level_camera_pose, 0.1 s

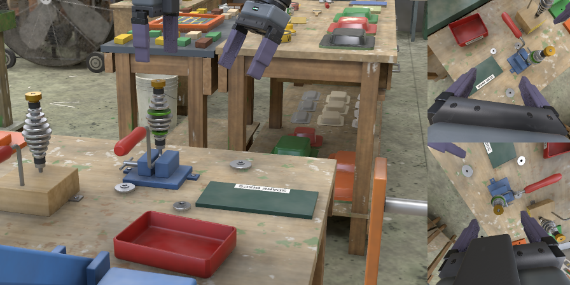R -113 247 1261, 0 100 0, -46 0 -89, 94. L 51 263 1195, -43 87 -25, -50 0 87, 94. Base. Camera 513, 0 33 94, 100 0 0
R472562565500600500454500411094 L513566549457587475450500587094 B500500500

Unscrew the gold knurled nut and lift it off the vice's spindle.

R472566565 L513570549
